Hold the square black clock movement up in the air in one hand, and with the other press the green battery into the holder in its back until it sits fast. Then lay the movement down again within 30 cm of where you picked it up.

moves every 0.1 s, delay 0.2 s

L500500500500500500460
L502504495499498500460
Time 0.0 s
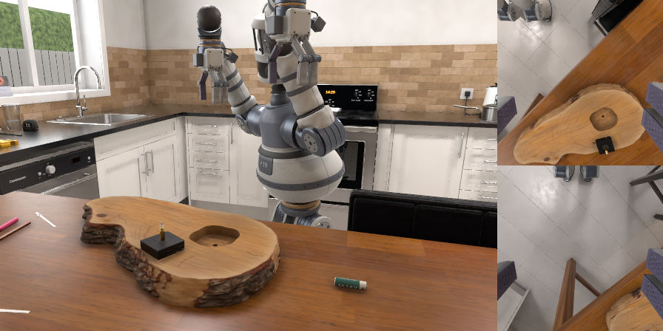C514 R478522526500600500547500412120e474483591 L527507454500600500547500412120e526480514

L506511487498496501460
L510521476496493502500
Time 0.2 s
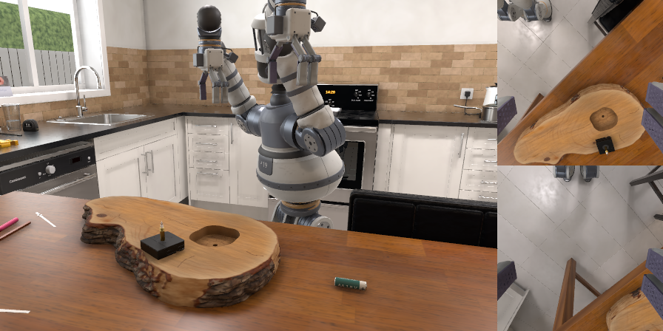C514 R478522526500600500547500412120e474483591 L527507454500600499548500412120e526480514

L514529465494490502461e491505486
L516534460493488502500e484510480
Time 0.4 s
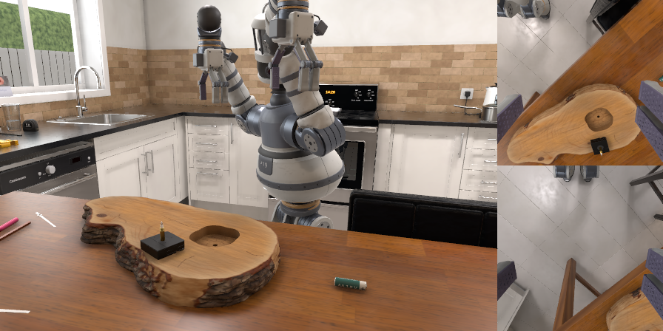C514 R478522526500600500547500412120e474483591 L528510451499600498550499414100e526480514

L517536459492488503500e481513476
L517536458492488503500e486512475
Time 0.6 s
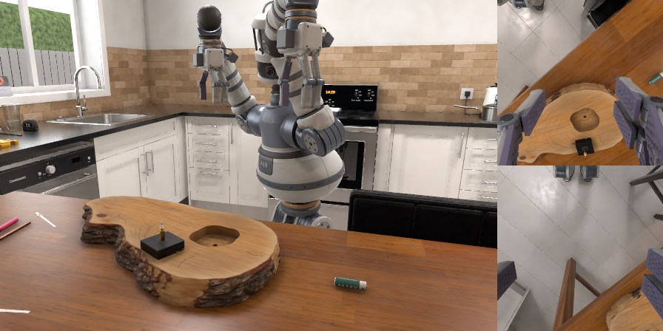C514 R478522526500600500547500412120e474483591 L531516443498600494557497418072e525480511

L517535458492487503500e493509475
L516537459492487504500e498507474
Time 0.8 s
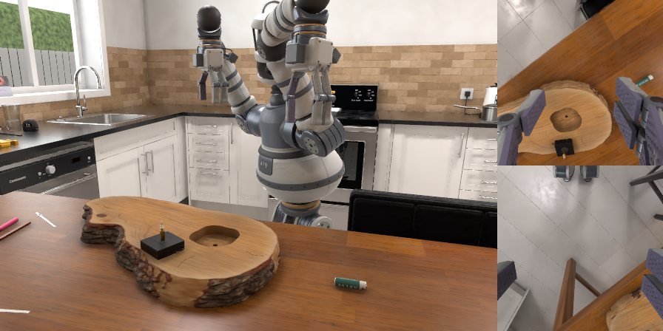C514 R478522526500600500547500412120e474483591 L535524435496599489564494423072e522483506

L515538459492487505500e500507473
L515537459492488505500e501508472
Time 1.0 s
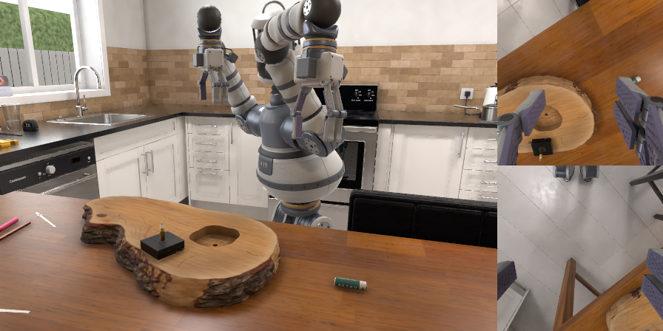C514 R478522526500600500547500412120e474483591 L538531426495599484570492429072e520485500

L514538459492488504500
L513540459492488505500
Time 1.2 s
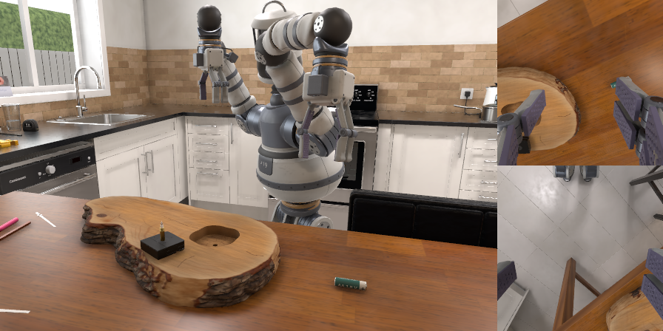C514 R478522526500600500547500412120e474483591 L541538418493598479577492436072e521486495

L512540460493488506500
L511539463493488506500
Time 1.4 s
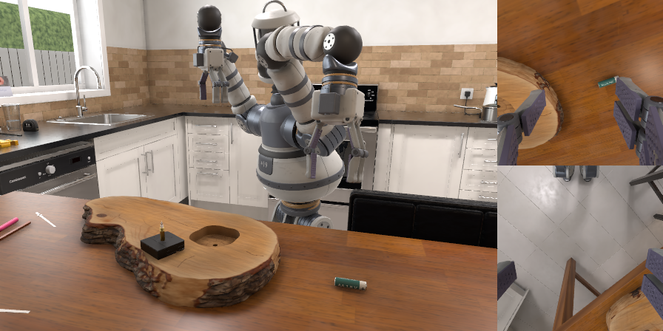C514 R478522526500600500547500412120e474483591 L545548408491596473583492445072e522489485

L508537466493488506500e504515474
L505534470492488506500
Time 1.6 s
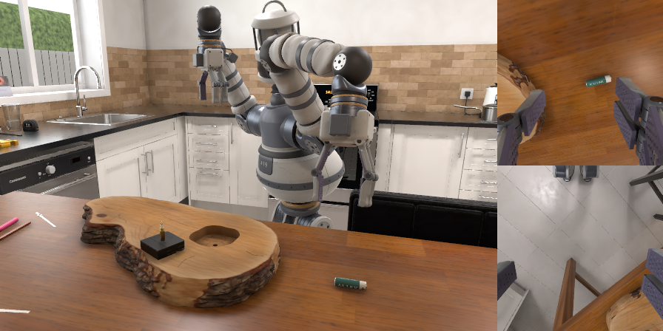C514 R478522526500600500547500412120e474483591 L547554402490595469586493450072e523490482

L503530476493488507500
L501523482494490507500
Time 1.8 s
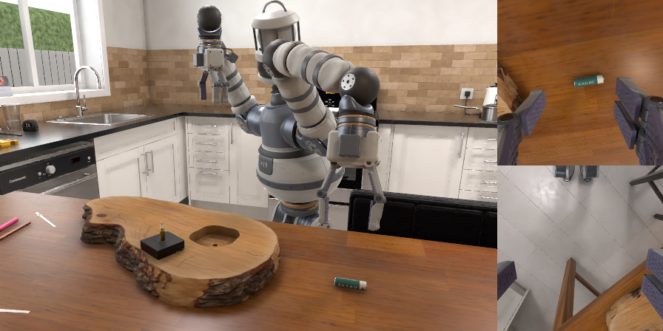C514 R478522526500600500547500412120e474483591 L548564394489592463591495460072e525495474

L500518488495492505500
L498512493496495503500
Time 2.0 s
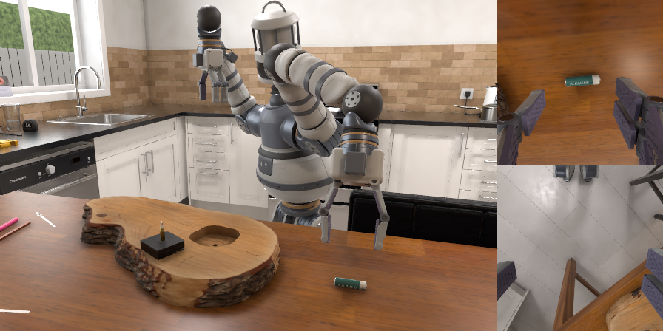C514 R478522526500600500547500412120e474483591 L549569390487590459594498467072e526496471

L498505497
hold
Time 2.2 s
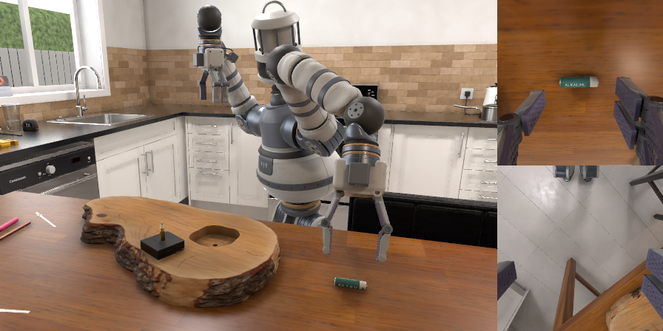C514 R478522526500600500547500412120e474483591 L548572388487589456596500471072e526497470

hold
hold
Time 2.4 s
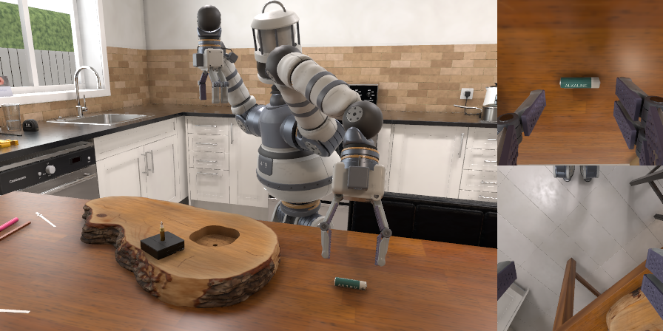C514 R478522526500600500547500412120e474483591 L548572388487588455596500471072e526497470

L498506495500500500490
L497511491
L498514490
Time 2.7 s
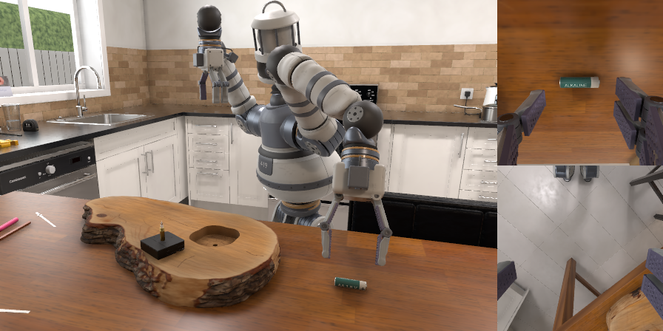C514 R478522526500600500547500412120e474483591 L548572388487588455596500471072e527497469

L498511493e500508492
L499509496e499506495
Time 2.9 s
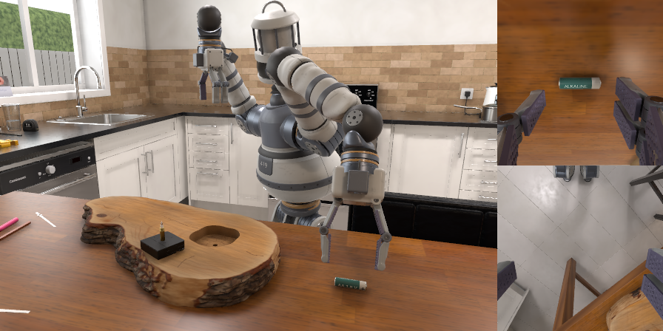C514 R478522526500600500547500412120e474483591 L548574386487588455596500471072e527498468

L499506498e500504496
L499503499e500502498
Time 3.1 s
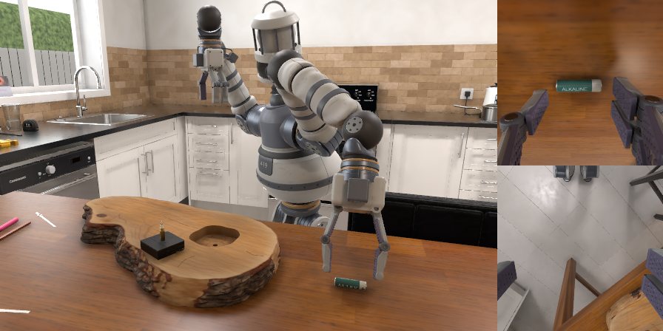C514 R478522526500600500547500412120e474483591 L548577385487588455596500471062e527501466

hold
L500501500
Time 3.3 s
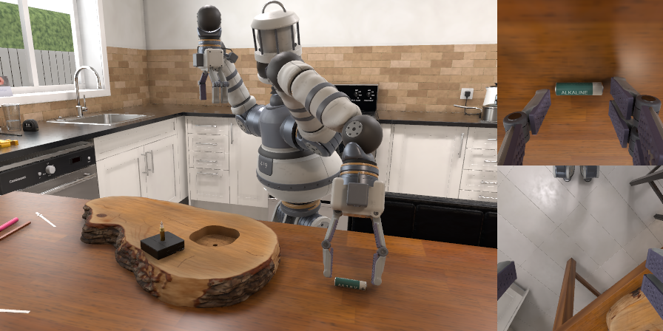C514 R478522526500600500547500412120e474483591 L547578384487588455596500471062e527501465

L500500500500500500483
hold
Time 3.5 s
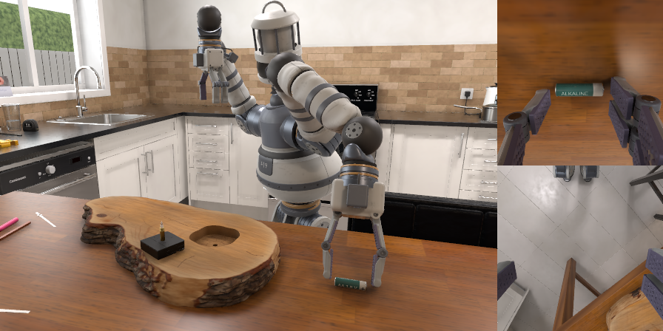C514 R478522526500600500547500412120e474483591 L547578384487588455596500471062e527501465

hold
hold
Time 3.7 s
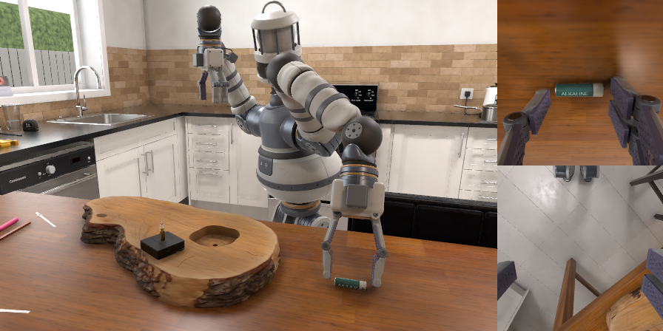C514 R478522526500600500547500412120e474483591 L547578384487588455596500471062e527501465

hold
hold
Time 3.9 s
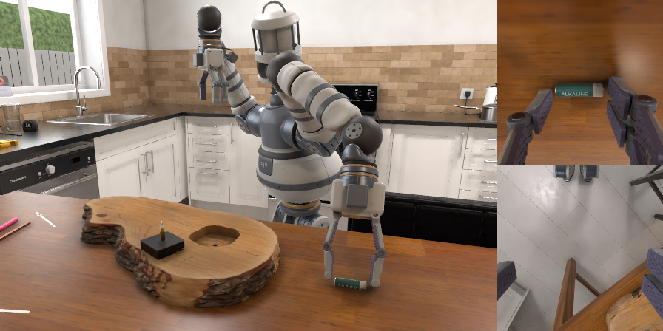C514 R478522526500600500547500412120e474483591 L547578384487588455596500471049e527501465

L499494500500500500494
L498484501
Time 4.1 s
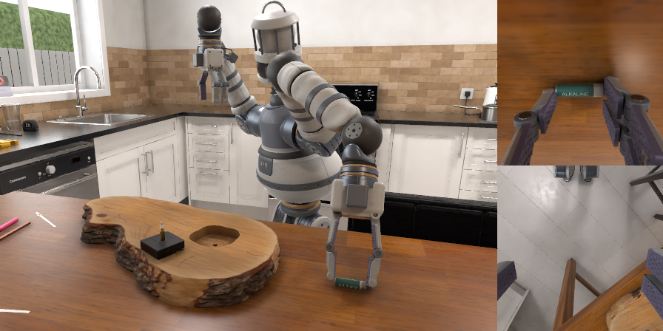C514 R478522526500600500547500412120e474483591 L547578384487588455596500471049e527501465

L497481502e501491508
Le512486506
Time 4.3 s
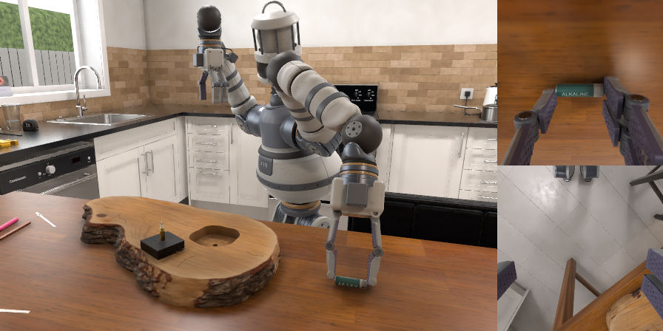C514 R478522526500600500547500412120e474483591 L547576384487588455596500471048e526500466

L500497500e521483504
L500499500500500501490e523485502
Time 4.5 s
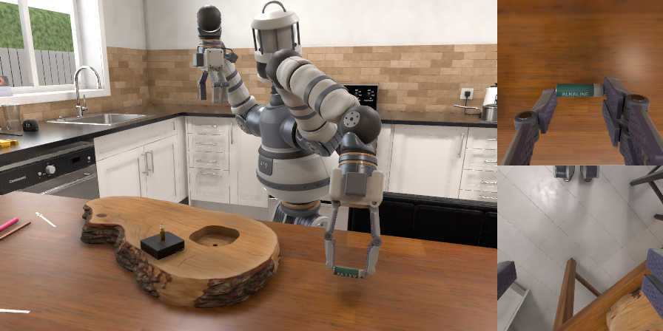C514 R478522526500600500547500412120e474483591 L546573385487588455596500471048e526499467

L491486506e509485512
L480471515
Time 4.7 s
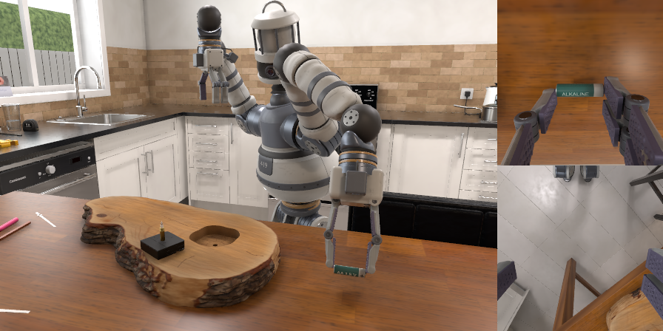C514 R478522526500600500547500412120e474483591 L547573385486588455596500471048e533494468

L469465522
L462469527501501500500
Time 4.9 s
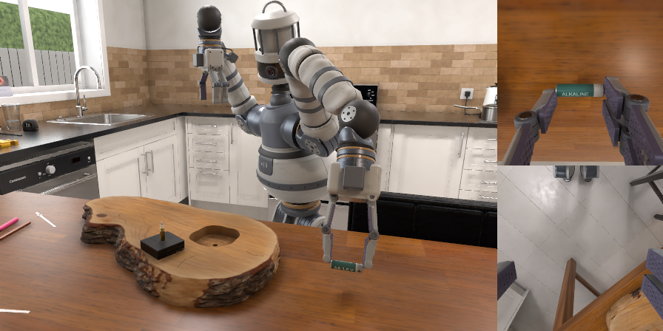C514 R478522526500600500547500412120e474483591 L543567387486588455596500471048e532491473

L458477529501502500500
L456483530
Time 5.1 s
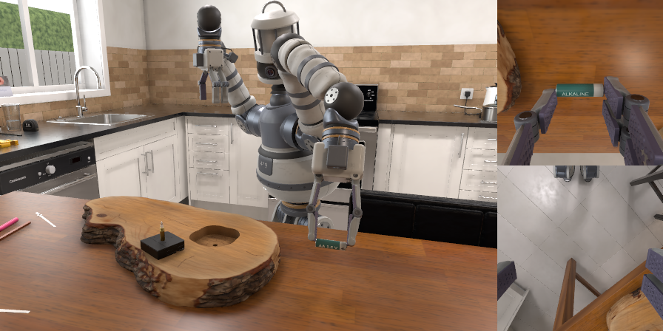C514 R478522526500600500547500412120e474483591 L536561393486588455596500471048e527489480

L455488531e472503537
L454491532501501500500e473506537
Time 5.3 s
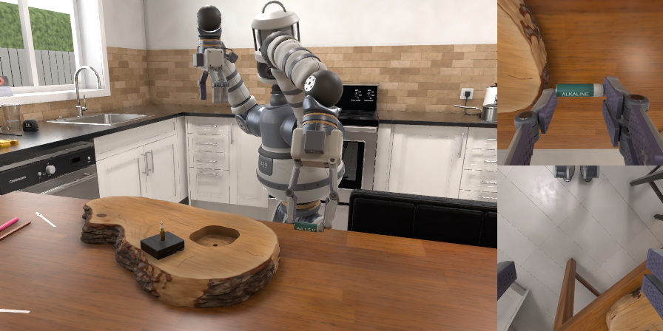C514 R478522526500600500547500412120e474483591 L527557398486588455595500470048e522488488

L453494532501502500500e476507538
L454497532e482506536
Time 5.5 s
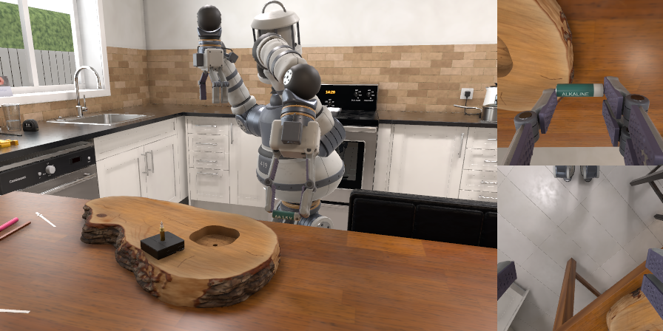C514 R478522526500600500547500412120e474483591 L520555403486588455595500470048e519488492

L454499532
L454500532501501501500
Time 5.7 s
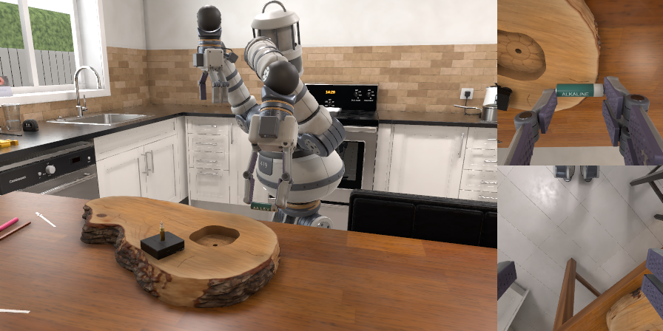C514 R478522526500600500547500412120e474483591 L508554411486588455595500469048e512490503

L453502533e497501528
L453504533501502500500e512489521
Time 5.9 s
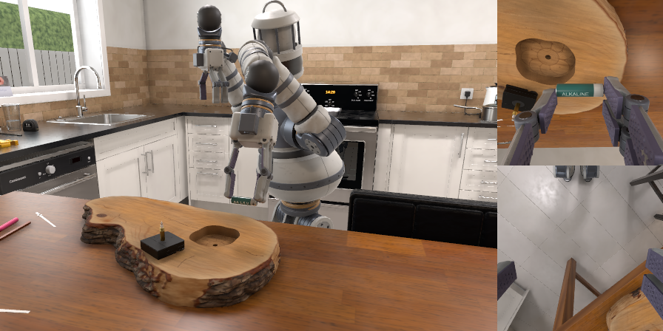C514 R478522526500600500547500412120e474483591 L502554416486588455595500469048e510491507

L453504532e517485515
L454505532500502501500e513490509
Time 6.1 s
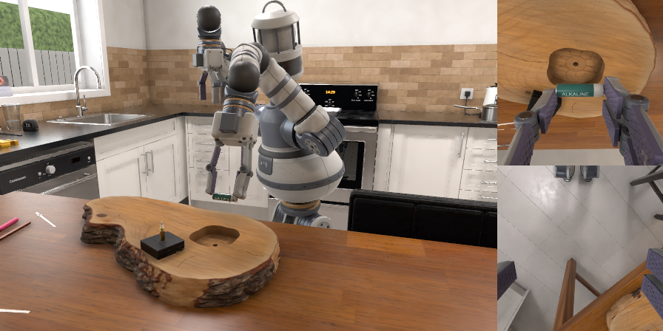C514 R478522526500600500547500412120e474483591 L492554423485588455595500469048e508492513

L454506532e508494507
L455509532501502501500e503498503
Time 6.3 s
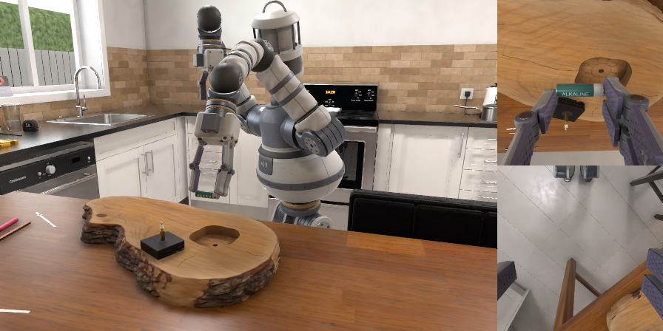C514 R478522526500600500547500412120e474483591 L483555429485588455595499468048e511490516

L457510530e499500500
L459513528e496503498
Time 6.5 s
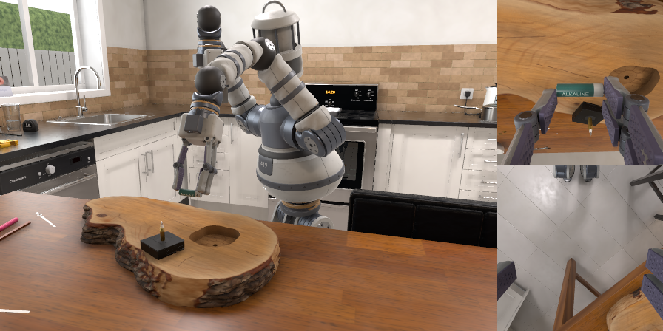C514 R478522526500600500547500412120e474483591 L471557437484588455594500467048e513489519

L464514525e494505497
L469515522501502500500e493506496
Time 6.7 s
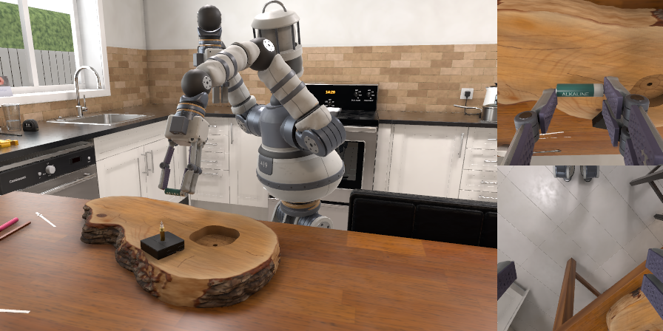C514 R478522526500600500547500412120e474483591 L462559443484588455594500466048e512489519

L475513517e494505497
L481514513e493506496
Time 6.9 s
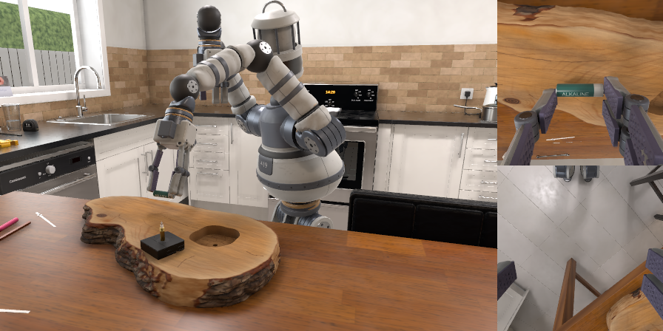C514 R478522526500600500547500412120e474483591 L457562447484588456594500466048e511490519

L488515509e495505496
L493514505500500500518e497503495
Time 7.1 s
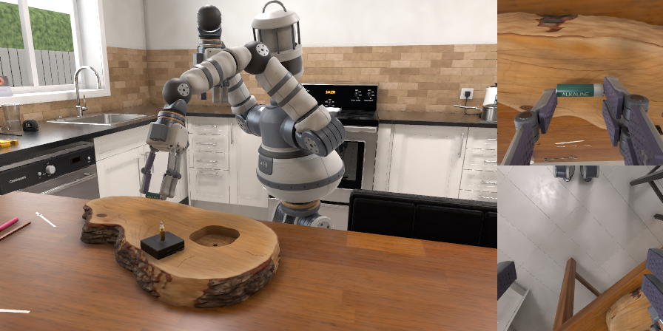C514 R478522526500600500547500412120e474483591 L453564450484588456594500465048e510491518

L497507502e499501498
hold
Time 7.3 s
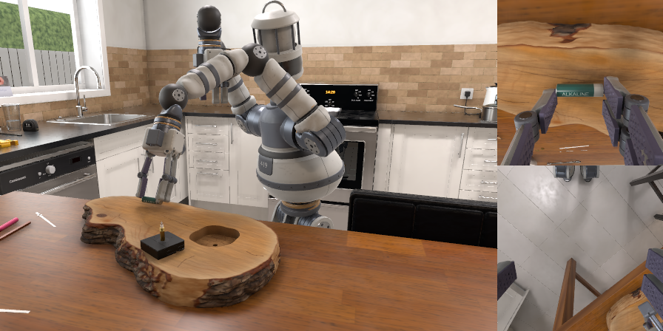C514 R477522526500600500547500412120e474483591 L450568451484588456594500465048e508493517

L500501500
hold
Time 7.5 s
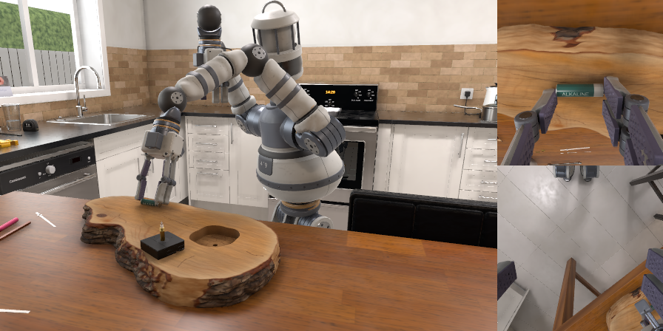C514 R478522526500600500547500412120e474483591 L450569452483588456594500465048e508493517

hold
hold
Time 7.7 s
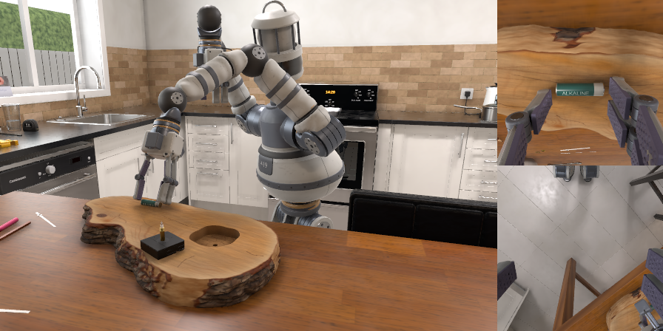C514 R478522526500600500547500412120e474483591 L450569452484588456594500465066e508493517

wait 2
L501492499501502500518
R499501498500500500460 L502482496501503500500e511489488
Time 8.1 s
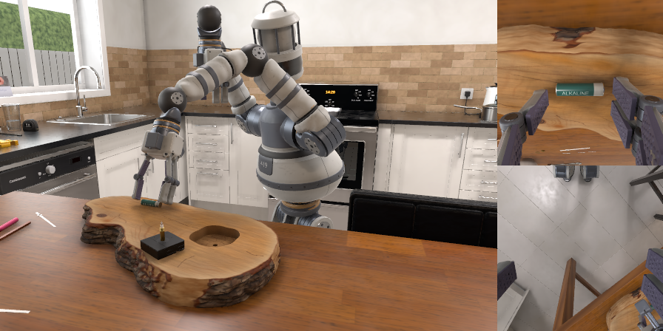C514 R478522526500600500547500412120e474483591 L450569452483588456594500465066e508493517

R497504490498498501460 L505473489501504499500e518484478
R493510479495495502460 L509470482502505498500e520484472
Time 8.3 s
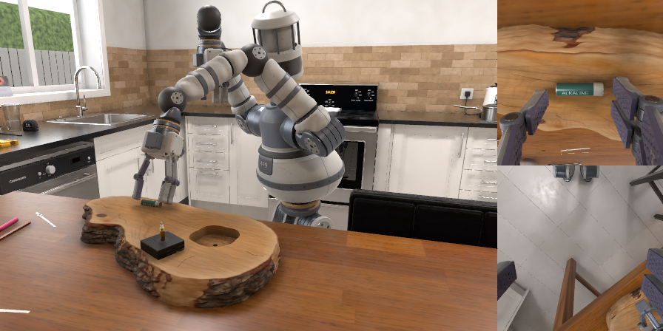C514 R478522526500600500547500412120e474483591 L450568452483588457593500464066e508493516

R487516466493491503460 L512471474503506498500
R483520456491489505469 L514475469502507498500
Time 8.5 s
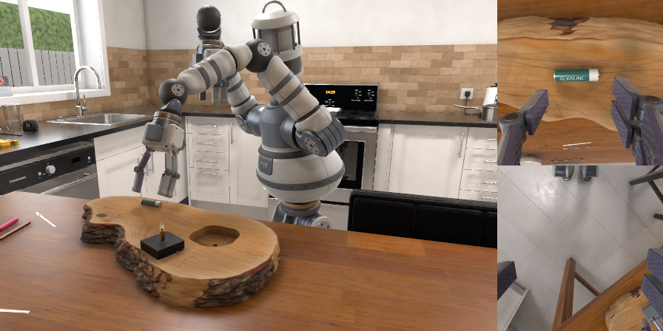C514 R477523525499600499548499412119e474484590 L451562450482589457592500461066e512489512

R481524451490488506500 L516481465502507498500
R481525450489487507500 L516485463502506499500
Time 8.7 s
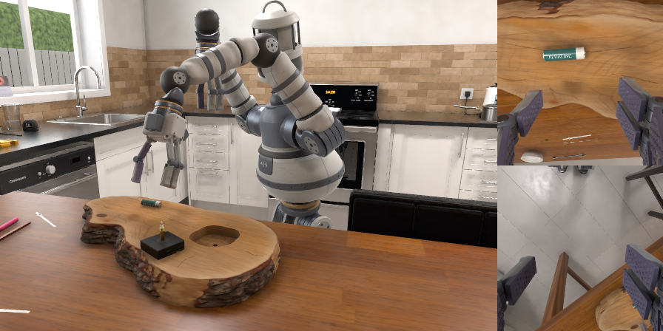C514 R475526519498600495553496415081e473485587 L453556445482590460590499457084e516486506

R481524450489487507500 L516489463502506499500
R481525450489488507500e494521476 L517492461502506499500
